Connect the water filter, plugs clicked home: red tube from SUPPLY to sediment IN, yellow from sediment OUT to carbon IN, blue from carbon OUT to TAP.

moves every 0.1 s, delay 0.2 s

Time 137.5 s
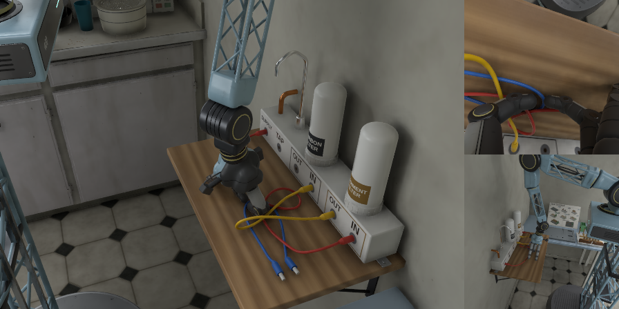C537 R509692458517597515446496584011t500480657i530625657m500514659r470621660e510512476

Rt500503502m500496501
Rt500503502m500496501
Rt500503502m500496501
Rt500503502m500496501
Rt500504502m500496501
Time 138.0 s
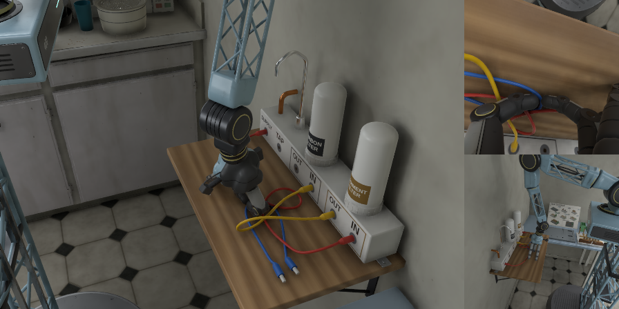C537 R508692458517597515446496584003t500483656i530625657m500509659r470621660e510512476

Rt500504501m500495500
Rt500503499i500499501m500493496r500503497
Rt500512493i500496503m500478486r500500499
Rt500520486i500492506m500467473r500497503
Rt500522485i500492507m500465470r500494505
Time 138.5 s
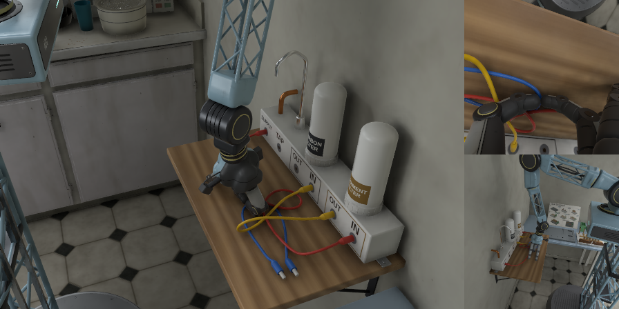C537 R508692459517597515446496584000t500486657i530625657m500508660r470621661e510512476

Rt500522485r500494505
Ri500492506m500465470r500493505
Rt500522485i500491507
Rr500496503
Rt500523485m500464469r500496503
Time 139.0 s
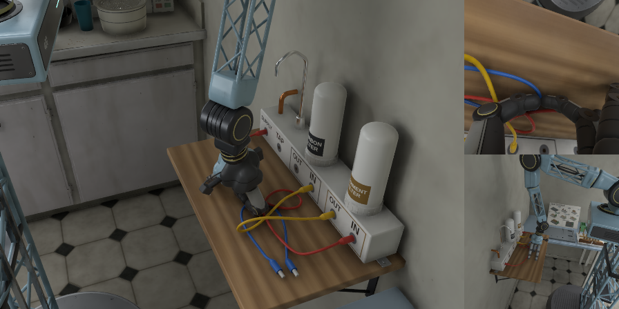C537 R508692459516597516446495584000t500486656i530622659m500507659r470612667e510512475

R497502502
R493497507r500499501
R487493514t500524484i500492506m500464468e490497527
R480492521499499499500t500524482i500492506m500463466
R476494527499497499500t500525482i500492505
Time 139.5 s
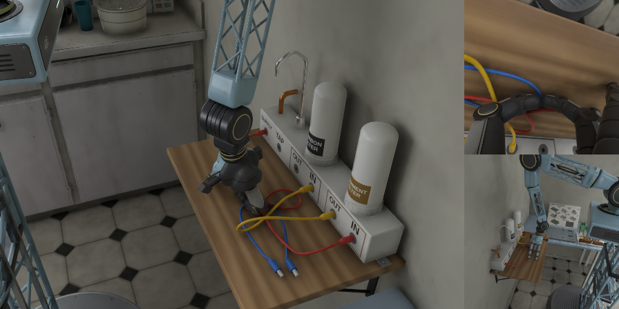C537 R507691460516597517446494584000t500486657i530618662m500507661r470607671e510511475

R474496529499497499500t500524483i500492505m500463468
R474497530500497499500t500521486i500492505m500467473r500499500
R474497532500497500500t500518488i500492505m500470477r500497502
R474498534500496500500t500516490i500492505m500474481
R474499536500496500500t500513491i500491504m500478484r500502499e477502540
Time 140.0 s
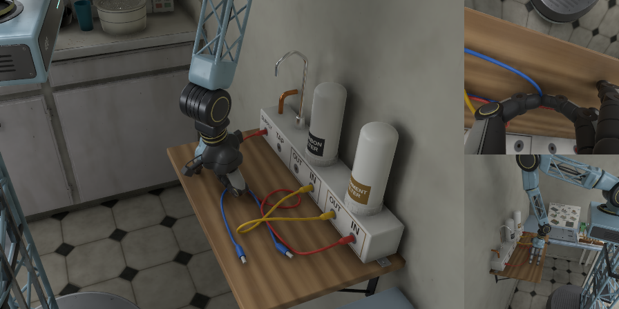C537 R496688472516597516443496582000t500487659i530606670m500507662r470605672e503510492

R473500536500497500500i500494503r500504497
R473500537500497500500t500515490m500475482r500504497
R475501537500496500500t500518488i500496501m500472478
R476502537500496499500t500520486i500498501m500469475r500505497e470502539
R477502535500497499500t500522484i500498500m500466471r500506496e463505544
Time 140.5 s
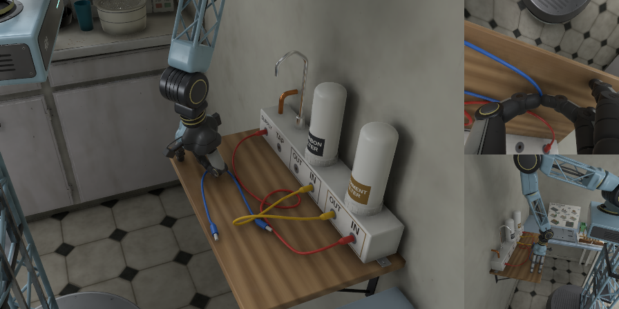C537 R482687489515597517438495579000t500487659i530597676m500507662r470602674e492510510

R478503533500497499500t500524482m500463467r500506496e457506548
R479505532500496500500t500526480m500461463e455508546
R481506531500496499500e455508543
R483506528499496499500t500525481i500499501m500462465e457507537
R485504524t500522484i500495502m500465470r500502498e464504528
